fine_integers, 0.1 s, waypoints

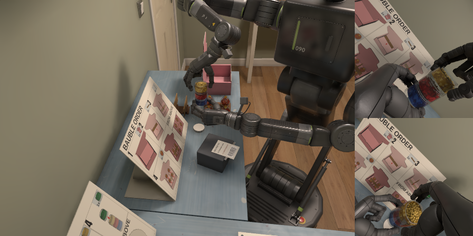R 359 -281 261, -1 2 -100, 73 -68 -2, 61, tips 15 9 124, 24 84 125, 6 85 126, -10 40 65, -22 39 59. L 364 -275 189, -38 -93 -1, -93 38 0, 45, tips 14 -14 124, 23 -74 126, 6 -74 125, -10 -38 58, -22 -42 51. Base. Camera 999 295 829, -50 -58 -64, -71 70 -7
35862,-28133,26069,-28596,-12507,-27,6070,1490,875,12444,2391,8436,12549,580,8454,12561,-958,4031,6507,-2159,3878,5904,36443,-27512,18867,9205,-13749,9174,4549,1385,-1379,12424,2318,-7421,12558,604,-7434,12531,-1003,-3788,5841,-2192,-4209,5088,0,0,0

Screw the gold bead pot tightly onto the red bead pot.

36013,-28218,26185,-26495,-16570,-108,6078,1497,857,12444,2388,8505,12548,577,8474,12564,-967,4025,6466,-2137,3882,5970,36386,-27574,18892,9190,-13645,9157,3129,1705,-4153,11822,2238,-6050,12252,578,-6033,12066,-1019,-3782,5850,-2137,-4147,5101,7,-15,2
